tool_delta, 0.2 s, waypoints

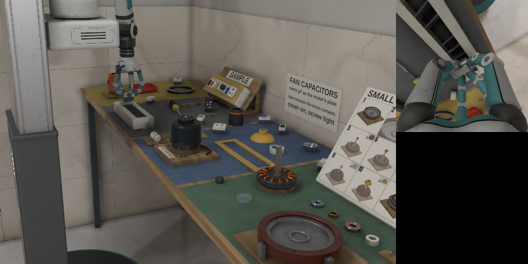R -278 449 1798, 0 100 0, -43 0 90, 20, tips 0 -19 147, 27 -9 146, 10 14 146, -11 14 146, -29 -10 146. Base. Camera 544, 1 32 95, 100 -2 0

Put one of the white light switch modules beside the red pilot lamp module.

R501500506500500499485t500510495i490503496m495489494r503491495l512502495 B500500500
